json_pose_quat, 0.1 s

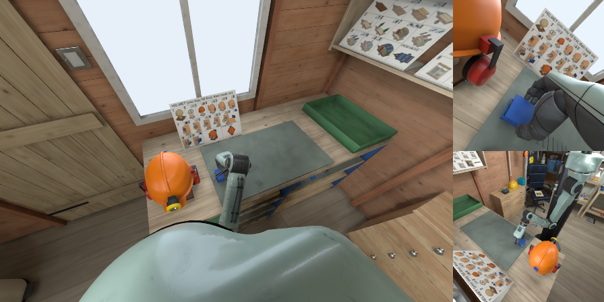R 437 -274 83, -1 0 -100, 97 -25 -1, 59, tips 20 15 149, 31 93 150, 8 93 150, -14 51 68. Base. Head -36 52. Camera 91 -44 781, 50 -36 -78, -59 -81 0
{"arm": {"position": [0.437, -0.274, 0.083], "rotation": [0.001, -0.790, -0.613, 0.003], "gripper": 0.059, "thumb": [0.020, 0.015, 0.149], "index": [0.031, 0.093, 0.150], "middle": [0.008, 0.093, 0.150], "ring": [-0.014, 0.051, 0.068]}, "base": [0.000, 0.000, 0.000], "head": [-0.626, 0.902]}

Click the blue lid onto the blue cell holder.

{"arm": {"position": [0.439, -0.274, 0.082], "rotation": [0.003, -0.788, -0.615, 0.006], "gripper": 0.044, "thumb": [0.020, 0.023, 0.149], "index": [0.031, 0.089, 0.150], "middle": [0.008, 0.090, 0.149], "ring": [-0.013, 0.051, 0.068]}, "head": [-0.623, 0.902]}
